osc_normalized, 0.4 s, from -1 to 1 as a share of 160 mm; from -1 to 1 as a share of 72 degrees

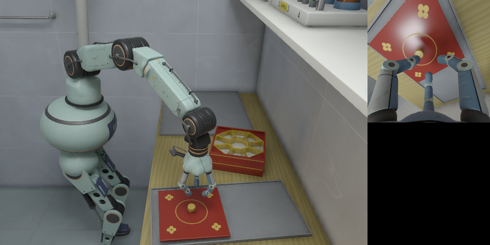R 450 -496 100, 0 1 -100, 88 47 1, 41, tips 0 -28 147, 25 15 147, -25 14 147. Base. Camera 392 -1236 773, 2 87 -50, 100 -1 1

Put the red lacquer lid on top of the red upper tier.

[-0.069, -0.122, -0.108, -0.001, 0.001, -0.012, 0.42, 0.000, 0.000, 0.000, 0.000, 0.000, 0.000, 0.000, 0.000, 0.000, 0.000, 0.000, 0.000]
